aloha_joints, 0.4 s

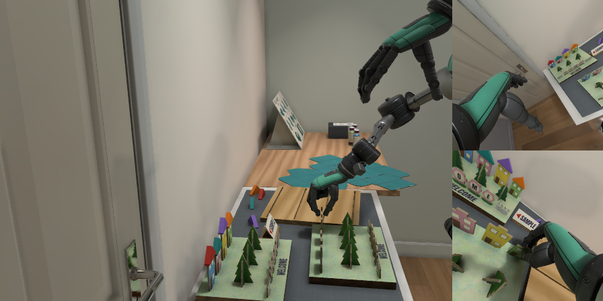R joints 55 31 -86 102 14 -73 84, 476 -37 92, 9 0 -100, 99 -4 9, 7, tips 14 35 124, 24 57 125, 6 58 125, -10 43 56, -22 42 51. L joints -3 79 51 116 86 -102 18, 348 430 506, 0 0 -100, -100 -1 0, 96, tips 15 12 123, 21 -106 124, 4 -106 125, -13 -107 122, -28 -104 102. Torso joints 387. Base. Camera 485 1252 621, 20 -95 -25, -98 -20 -4
[-0.061, 1.385, 0.895, 2.017, 1.507, -1.776, 0.309, 1.00, 0.015, 0.012, 0.123, 0.021, -0.106, 0.124, 0.004, -0.106, 0.125, -0.013, -0.107, 0.122, -0.028, -0.104, 0.102, 0.957, 0.545, -1.499, 1.780, 0.249, -1.283, 1.465, 0.08, 0.014, 0.035, 0.124, 0.024, 0.057, 0.125, 0.006, 0.058, 0.125, -0.010, 0.043, 0.056, -0.022, 0.042, 0.051, 0.387, 0.000, 0.000, 0.000]

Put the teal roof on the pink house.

[-0.061, 1.386, 0.895, 2.016, 1.507, -1.777, 0.309, 1.00, 0.015, 0.012, 0.123, 0.021, -0.106, 0.124, 0.004, -0.106, 0.125, -0.013, -0.107, 0.122, -0.028, -0.104, 0.102, 0.996, 0.558, -1.498, 1.821, 0.289, -1.315, 1.460, 0.16, 0.015, 0.031, 0.124, 0.024, 0.062, 0.125, 0.006, 0.062, 0.125, -0.010, 0.041, 0.065, -0.021, 0.039, 0.058, 0.387, 0.000, 0.000, 0.000]
